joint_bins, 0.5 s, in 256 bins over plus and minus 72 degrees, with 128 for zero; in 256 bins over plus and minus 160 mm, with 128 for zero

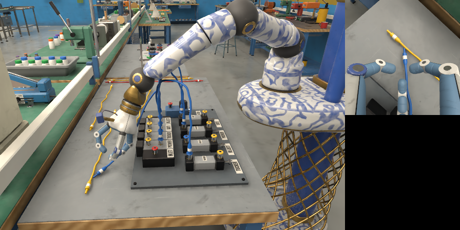R joints -42 66 -35 71 71 32 54, 699 292 857, 43 27 -86, 27 -95 -17, 29, tips 0 -23 133, 20 11 132, -19 11 132. Torso joints 570. Base. Camera 536 926 1309, -4 -89 -45, -100 5 -1

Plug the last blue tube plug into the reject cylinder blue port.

129 127 132 126 119 125 85 52 128 128 128 128 128 128 128 128 128 127 128 128 128
